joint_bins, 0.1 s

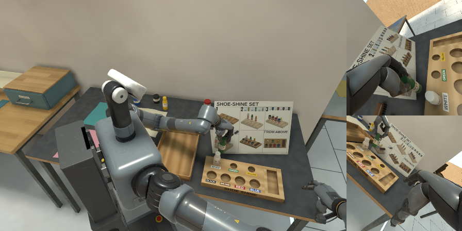R joints 67 83 -90 61 -19 63 87, 614 -415 175, 9 15 -98, 51 84 17, 96, tips 17 -13 122, 29 106 123, 6 107 125, -18 107 121. L joints 37 23 -43 120 14 -104 58, 526 21 168, -1 0 -100, -100 3 1, 17, tips 17 -29 123, 25 -63 125, 6 -62 124, -14 -43 56. Torso joints 635. Base. Camera -25 -545 994, 33 68 -66, 89 -46 -3

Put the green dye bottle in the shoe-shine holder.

128 128 128 128 128 128 128 255 128 128 128 128 128 128 128 128 128 128 128 128 134 122 125 117 127 131 130 7 128 128 128 128 128 128 128 128 128 128 128 128 128 128 128 128
